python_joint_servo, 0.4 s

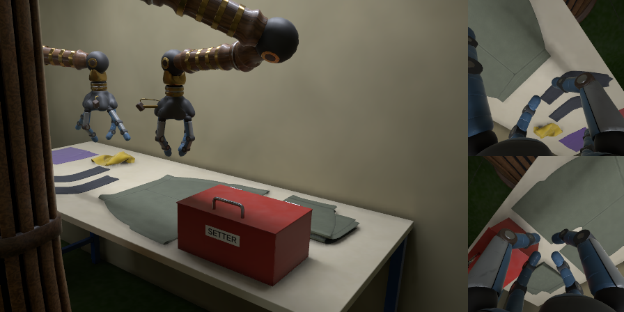R joints 67 71 -123 136 53 -83 85, 403 -222 268, 0 0 -100, 99 -15 0, 40, tips 0 -30 179, 29 0 178, 0 30 179, -30 0 179. L joints 57 65 -115 123 55 -85 65, 483 170 248, 0 0 -100, -99 15 0, 40, tips 0 29 178, 146 0 157, 0 -30 179, -146 0 157. Torso joints 619. Base. Camera -753 -1005 626, 87 42 -26, 44 -90 3
right.servo_j([1.176, 1.236, -2.148, 2.370, 0.919, -1.442, 1.487])
right.gripper.move(0.040)
right.move_thumb(0.000, -0.030, 0.179)
right.move_index(0.029, 0.000, 0.178)
right.move_middle(0.000, 0.030, 0.179)
right.move_ring(-0.030, 0.000, 0.179)
left.servo_j([0.994, 1.133, -2.003, 2.151, 0.967, -1.481, 1.131])
left.gripper.move(0.040)
left.move_thumb(0.000, 0.029, 0.178)
left.move_index(0.146, 0.000, 0.157)
left.move_middle(0.000, -0.030, 0.179)
left.move_ring(-0.146, 0.000, 0.157)
torso.move(0.619)
base.move(0.000, 0.000, 0.000)

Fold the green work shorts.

right.servo_j([1.177, 1.235, -2.149, 2.369, 0.918, -1.441, 1.485])
right.move_index(0.030, 0.000, 0.179)
right.move_ring(-0.029, 0.000, 0.179)
left.servo_j([0.993, 1.131, -2.002, 2.148, 0.968, -1.482, 1.129])
left.gripper.move(0.039)
left.move_middle(0.000, -0.029, 0.179)
torso.move(0.572)
